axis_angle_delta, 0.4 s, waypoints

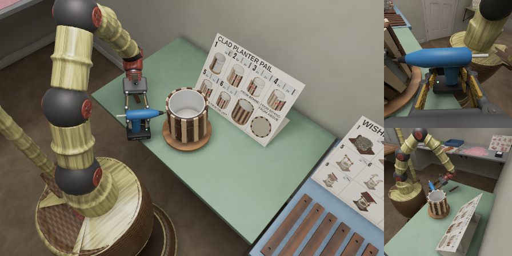R 318 101 117, -55 -67 -49, -82 55 17, 53. Base. Camera 23 -472 1001, 40 38 -83, 69 -72 0

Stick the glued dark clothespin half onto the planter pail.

position: -0.3 1.7 1.3; rotation: -0.27 -0.18 0.95 1.6; gripper: 5.3
base: 0.0 0.0 0.0
